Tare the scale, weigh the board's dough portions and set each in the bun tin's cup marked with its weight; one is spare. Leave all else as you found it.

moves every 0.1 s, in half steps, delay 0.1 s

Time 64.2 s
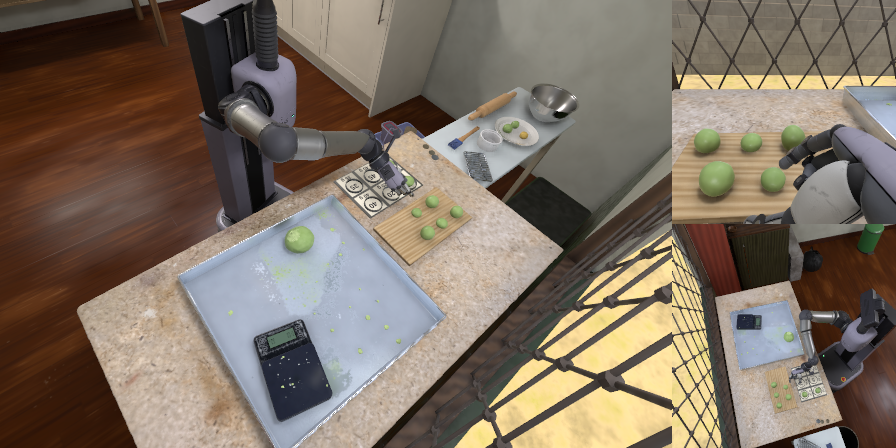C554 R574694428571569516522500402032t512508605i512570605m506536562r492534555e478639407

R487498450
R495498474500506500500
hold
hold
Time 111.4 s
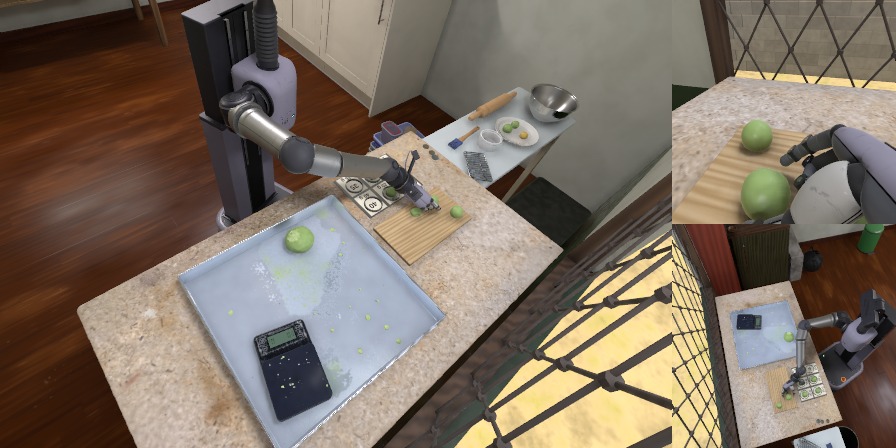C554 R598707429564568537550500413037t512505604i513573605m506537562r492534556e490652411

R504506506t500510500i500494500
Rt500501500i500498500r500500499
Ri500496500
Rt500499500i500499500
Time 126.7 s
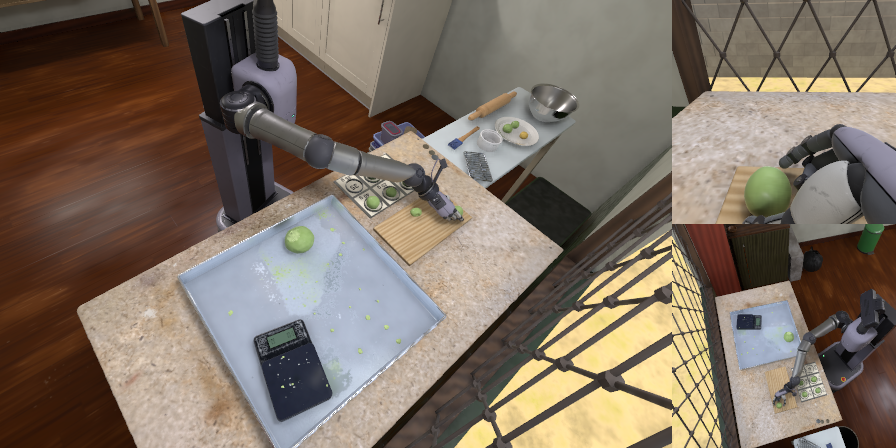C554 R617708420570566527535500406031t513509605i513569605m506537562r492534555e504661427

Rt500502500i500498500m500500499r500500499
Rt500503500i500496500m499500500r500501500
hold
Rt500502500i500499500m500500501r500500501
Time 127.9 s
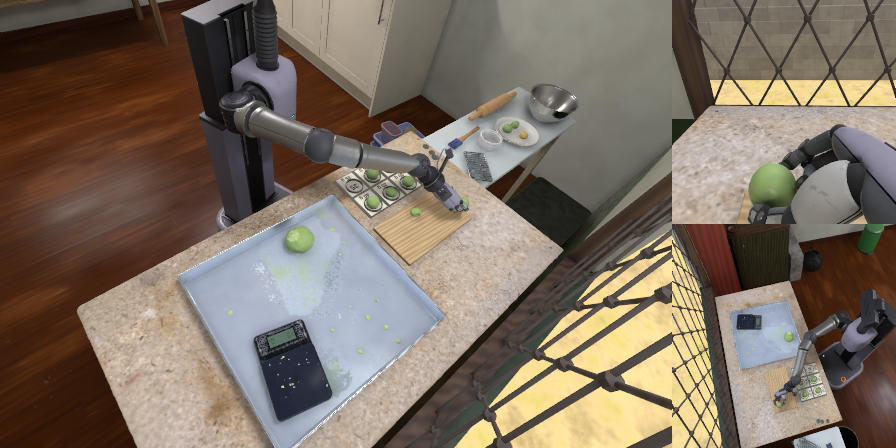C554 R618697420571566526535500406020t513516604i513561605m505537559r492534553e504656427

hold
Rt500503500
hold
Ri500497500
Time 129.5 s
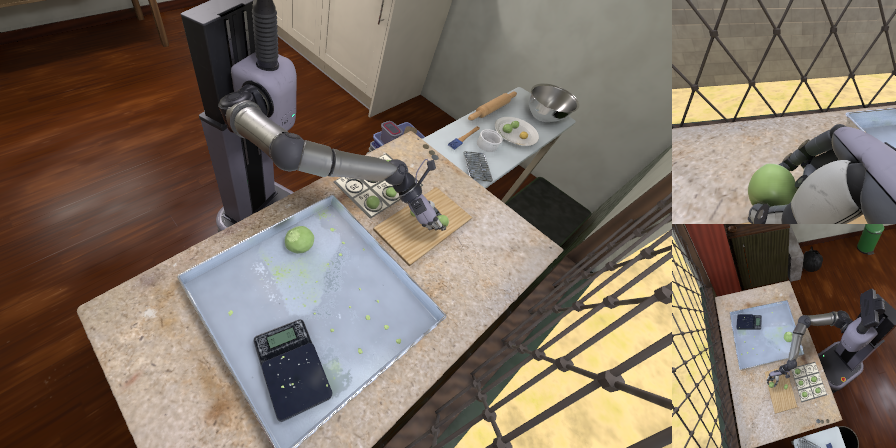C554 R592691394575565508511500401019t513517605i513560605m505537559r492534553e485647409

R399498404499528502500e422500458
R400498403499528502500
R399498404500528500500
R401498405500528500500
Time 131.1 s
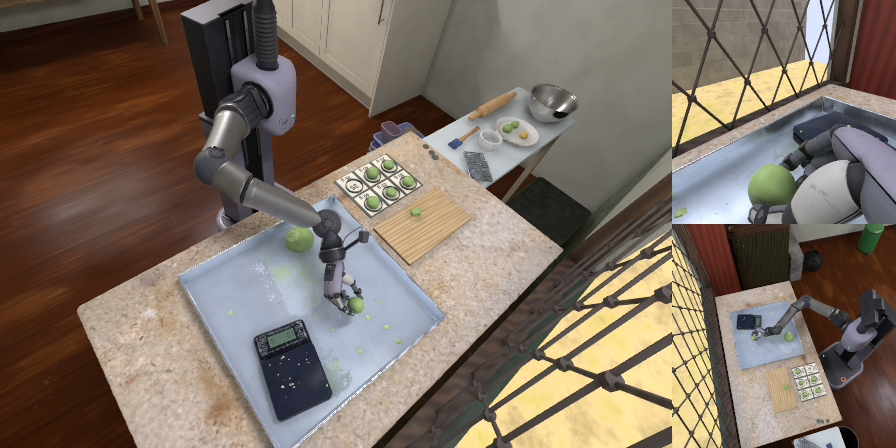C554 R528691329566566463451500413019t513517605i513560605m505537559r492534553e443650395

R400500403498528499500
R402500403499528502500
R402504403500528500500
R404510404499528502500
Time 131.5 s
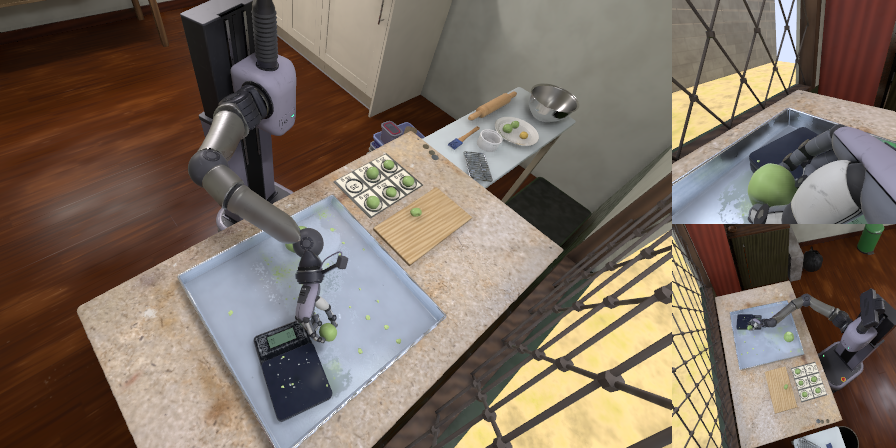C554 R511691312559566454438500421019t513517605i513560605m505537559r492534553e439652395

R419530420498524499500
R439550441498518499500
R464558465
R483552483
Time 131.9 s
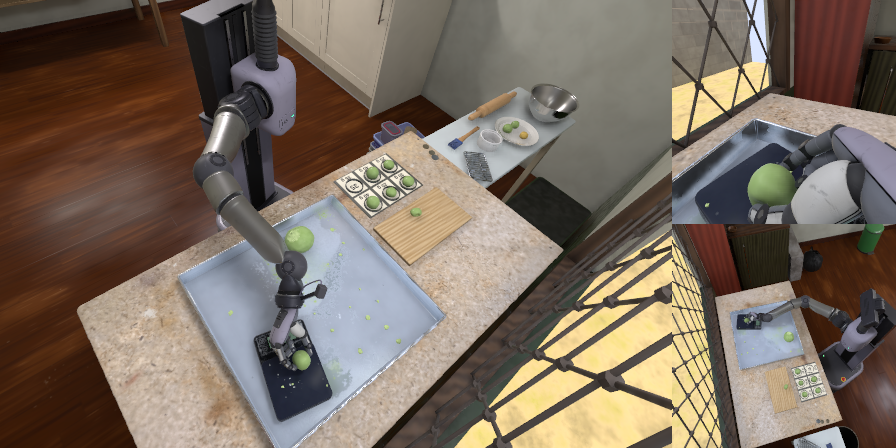C554 R499697299553566446429500430019t513517605i513560605m505537559r492534553e442654394

R493536495t500500499i500500501
R497520501t500494500i500508501m500500502r500500502
R499508502t500489500i500512500r500500503
R499502504t500490500i500511499
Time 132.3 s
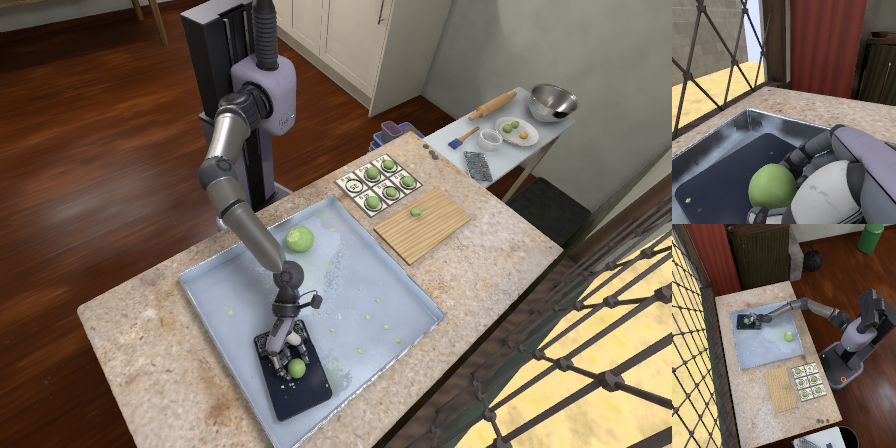C554 R497703298553565446428500430025t512513605i512565606m505537560r492534554e444657394

R495492509m500500502
R488482515
R485474518
R485474518
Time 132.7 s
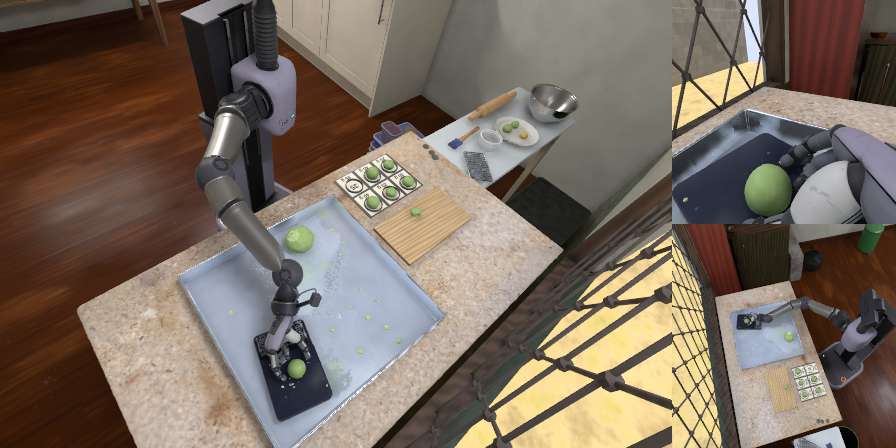C554 R496702299553565446428500431038t512505605i512574605m505537562r492534555e442656394

R489482513
R495490509
hold
hold
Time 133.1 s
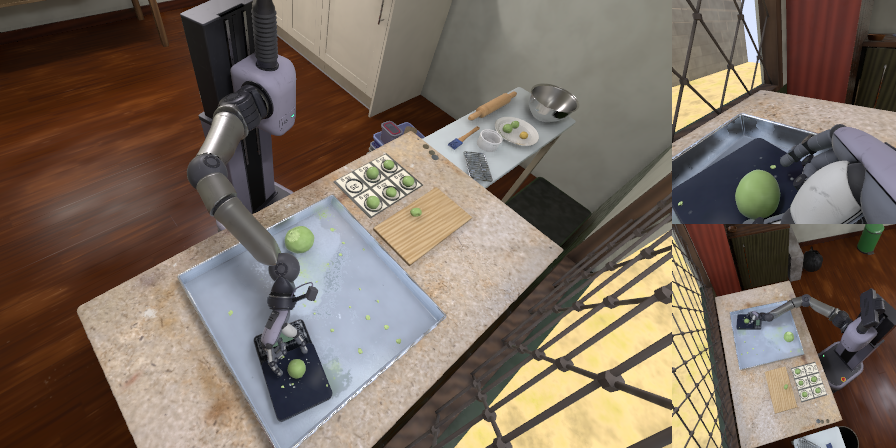C554 R495699300553565446428500430038t512505605i512574605m505537563r492534555e438655394

hold
hold
hold
hold
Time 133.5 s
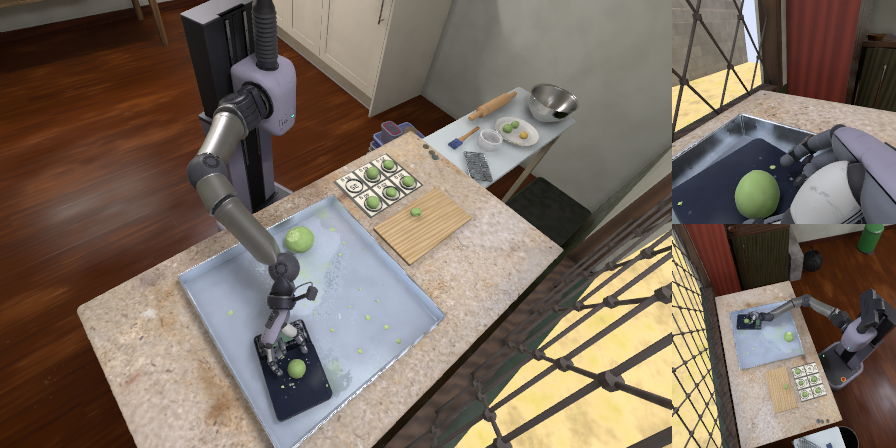C554 R495699300553565446428500430038t512505605i512574605m505537563r492534555e438655395

hold
hold
R504506495
R509514488
R515518484
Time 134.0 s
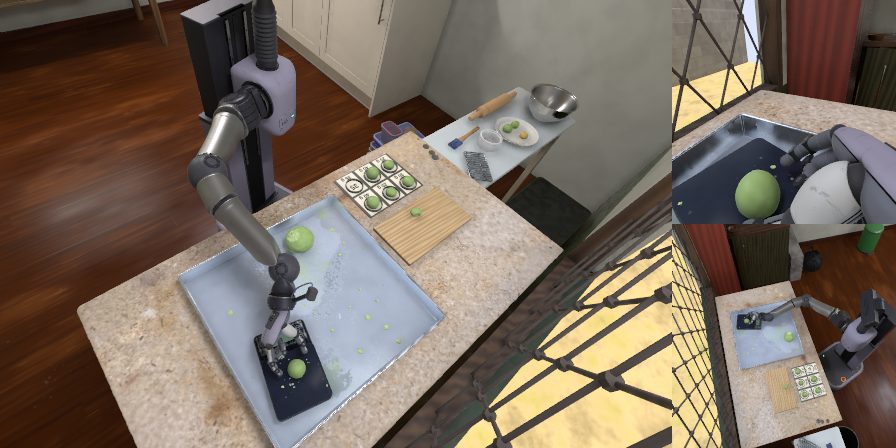C554 R495700300553565446428500430038t512505605i512574605m505537563r492534555e438655394

R516518487t500504500i500495500
R511512489t500512500i500487500
R507508494t500512500i500487500
Rt500510500i500495500
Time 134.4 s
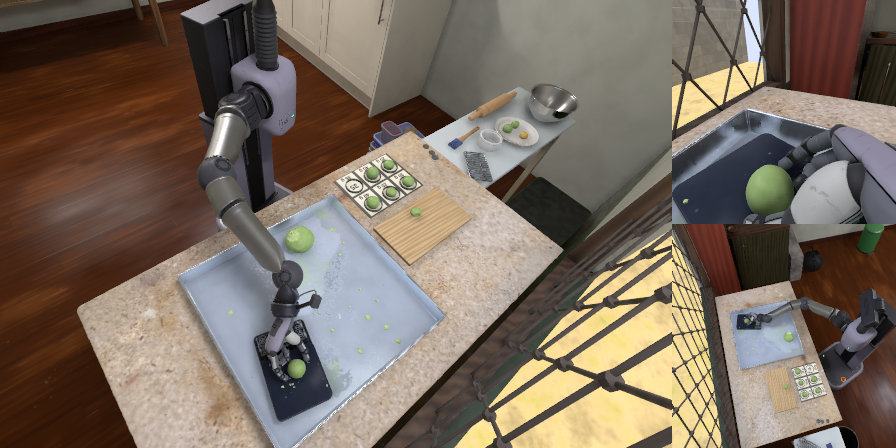C554 R497703297553565446428500430027t512511605i512566605m505537563r492534555e443657394

Rt500502500i500496500
Rt500502500
R499494502t500500499i500498500
R499472502t500504499i500497499m500500499r500500499
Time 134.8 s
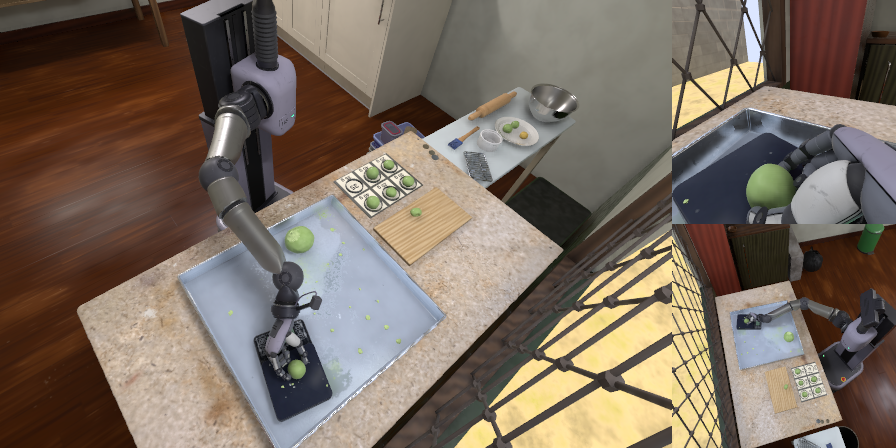C554 R497703297553565446428500430022t513515605i512562605m505537563r492534555e444657394

R501446503i500496499m500500498r500500498e490492498
R501430503m500500497
R499428502r500500498
R499448502
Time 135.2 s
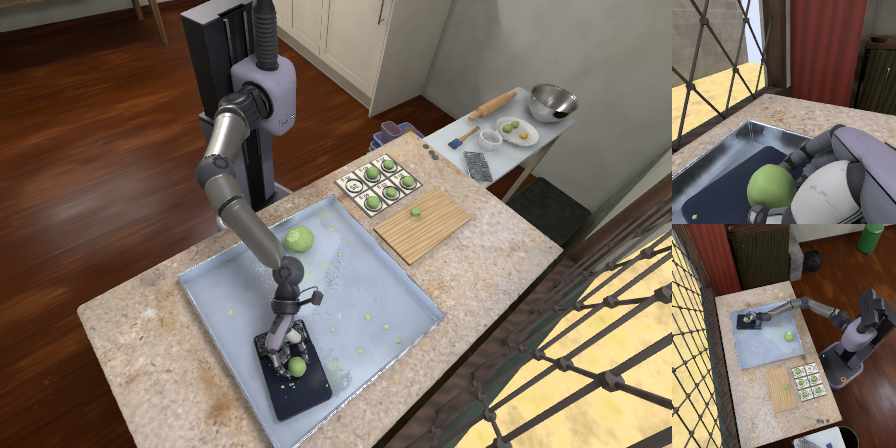C554 R497695297553565446428500430020t513516604i512561605m505537560r492534554e443656394

R499470502i501498500
hold
hold
hold
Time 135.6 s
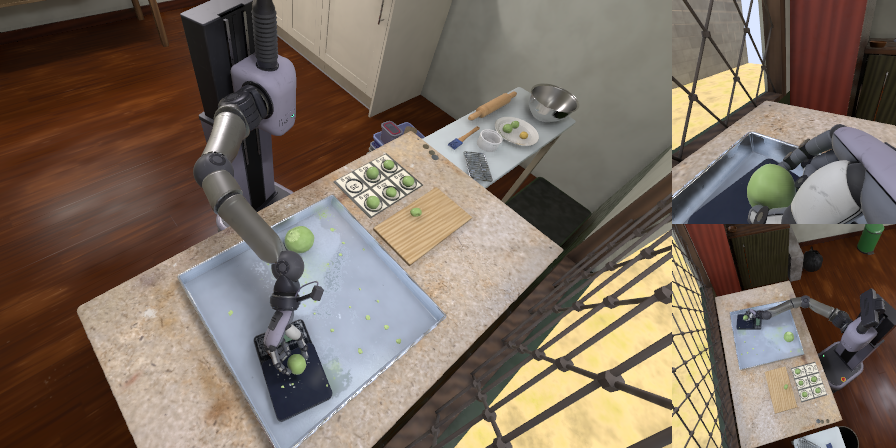C554 R497691297553565446428500430020t513516604i513561605m505537559r492534553e442654394

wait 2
R502498507
R506496530501498503500
R514496559501494503500
R522496594503490503500
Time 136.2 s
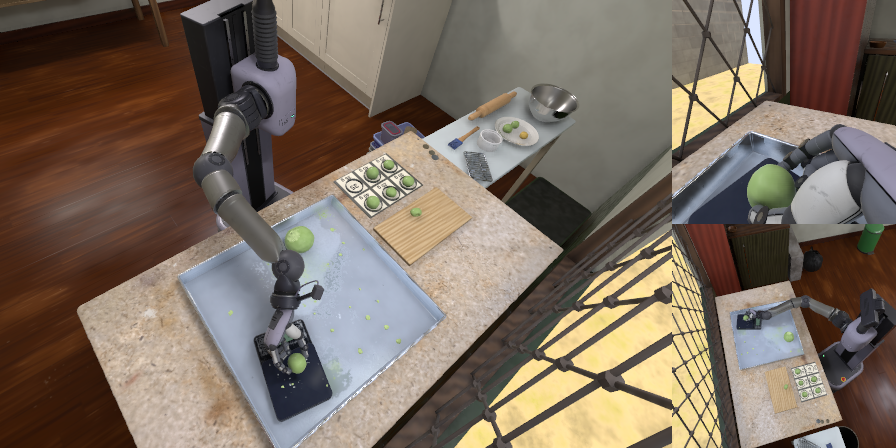C554 R497691298553566446428500430020t513516604i513561605m505537559r492534553e441654394

R530496620502486505500
R534496637502484505500
R538496644502482505500
R541498646502482505500
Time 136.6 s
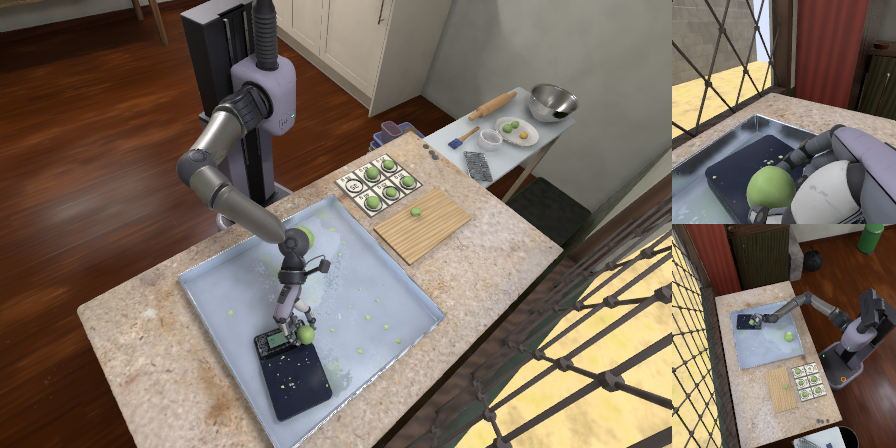C554 R502691315554568450433499426020t512516604i513561605m505537559r492534553e431654396

R544498645502480505500
R546498644504482506500
R548498644504482506500
R548498644504482506500
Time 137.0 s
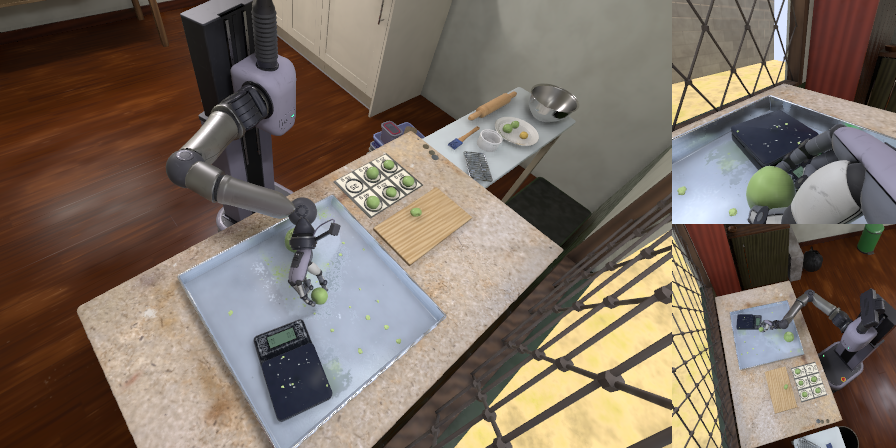C554 R508690338557570457441498419020t512516604i513561605m505537559r492534553e425655397

R548498644504482506500
R548498644504480506500
R546500644504482506500e543478495
R546500644502482505500
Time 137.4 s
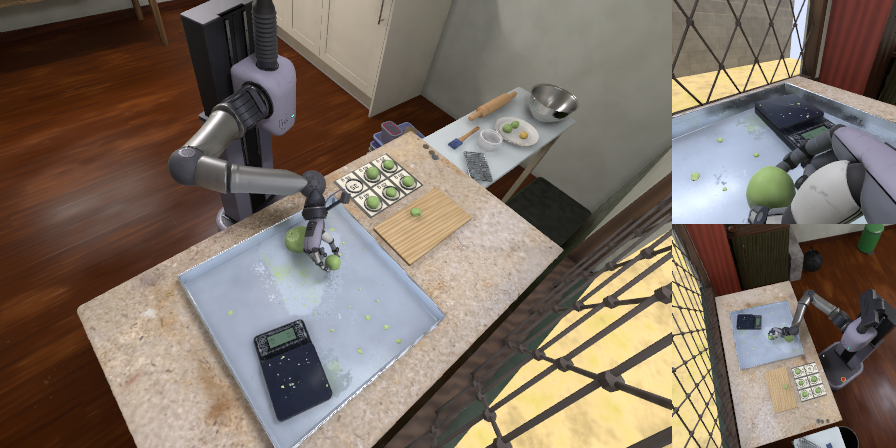C554 R516690361559572464449498414020t512516604i513561605m505537559r492534553e428653397

R544500645504482506500
R542500644504482506500
R537498646504482506500
R532500647504482506500
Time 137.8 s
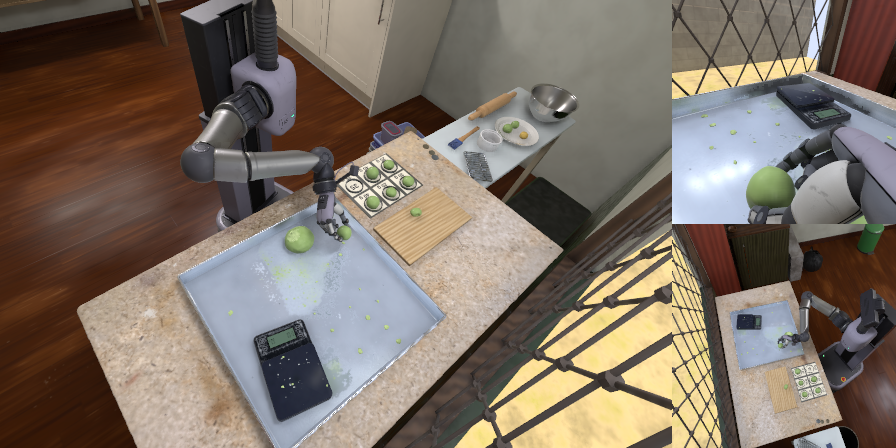C554 R524690384560574471458498409020t512516604i513561605m505537559r492534553e437648396

R525500648502482505500
R511502647502482505500e589466519
R498504649502484505500
R496510648502484505500e600452540
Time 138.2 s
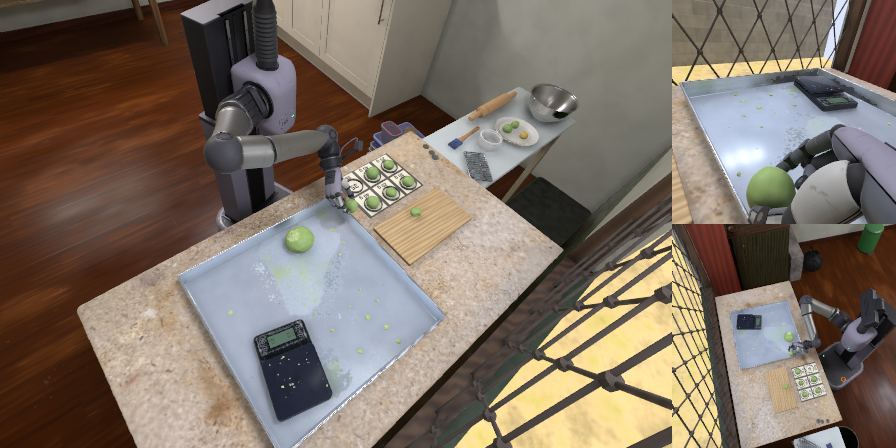C554 R528690408561576478467499406020t512516604i513561605m505537559r492534553e451640398

R500518647502484505500e615432564
R512530644504484506500e626424592
R522544634504486506500e629448595
R532564602502488505500
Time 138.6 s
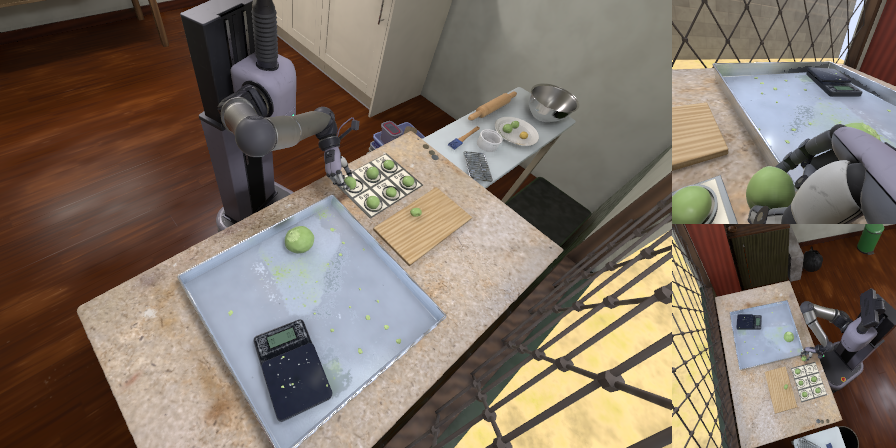C554 R528693432560578484476499403020t512516604i513561605m505537559r492534553e469631407

R539580568
R531576537
R517562517
R506540507t500501500i499500500
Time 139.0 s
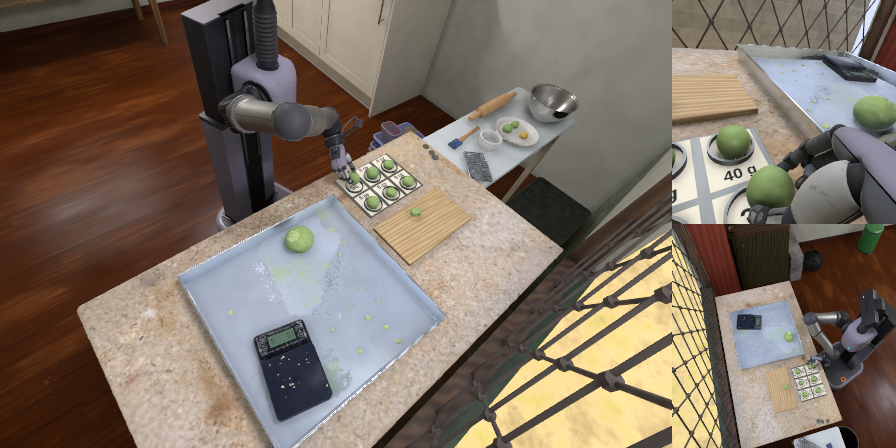C554 R534704445559580488480500402020t512516604i513561605m505537559r492534553e487632418

R501522503t500496500i500505500m500500502r500500502
Rt500493500i500508500m500500503r500500503
Rt500494500i500507500
hold
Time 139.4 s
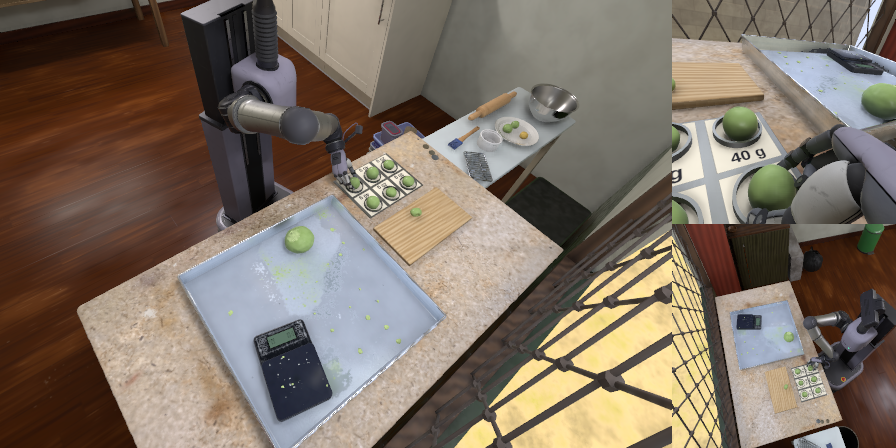C554 R535710446559580488481500402026t512512604i513566605m505536561r492534554e490635419

hold
hold
hold
R497472503t500496500i500504500
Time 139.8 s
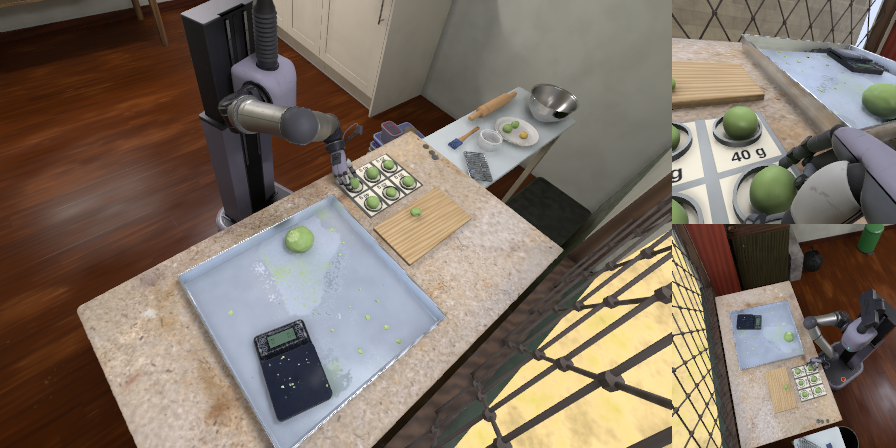C554 R535710446559580488481500402032t512509604i512570605m505537562r492534556e490635419

R493442508i500503500
R496408526t500489500i500511500
R501390549t500489500i500510500e474426535
R512392575e491422563
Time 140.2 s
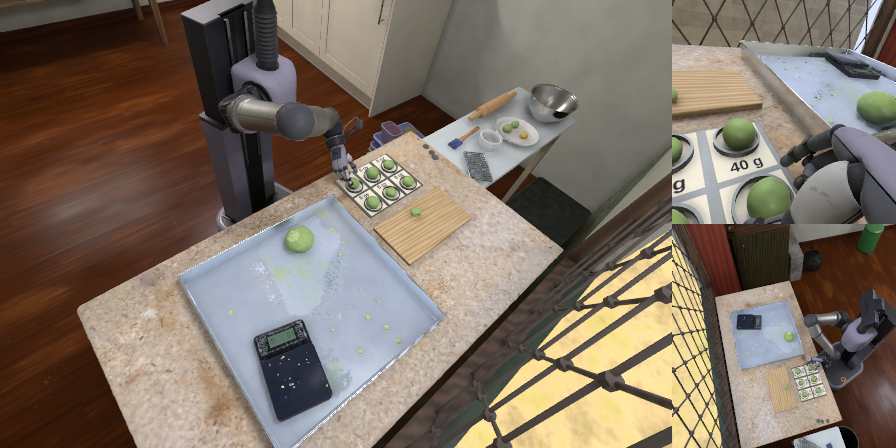C554 R534703447559580488481500402039t512504604i512575606m505537562r492534556e487630419

R522402594e503418589
R523424592e509438585
R521444576e511458568
R511466549
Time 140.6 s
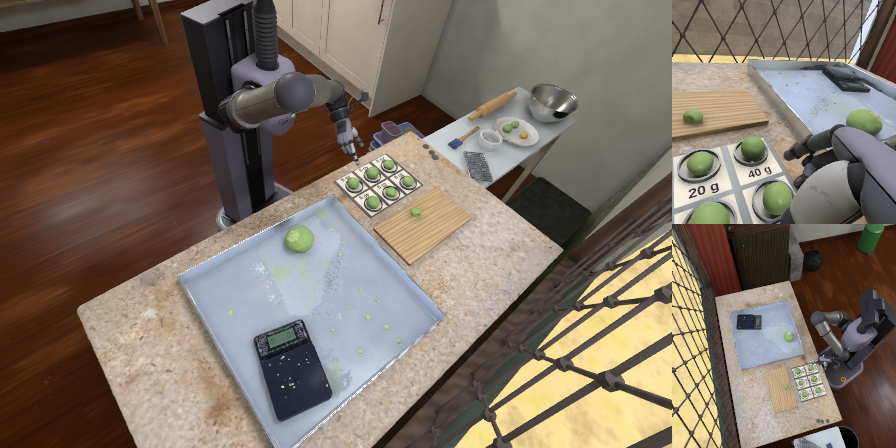C554 R537687460559580488481500402052t512495604i512583605m505537562r492534556e487618431

hold
hold
hold
hold
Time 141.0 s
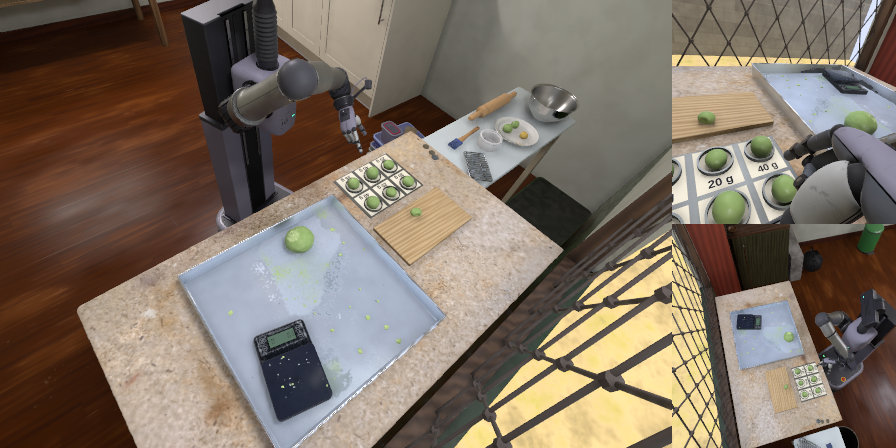C554 R538682466559580488481500402052t512495604i512583605m505537562r492534556e488616436

hold
hold
R500500500
R501500498
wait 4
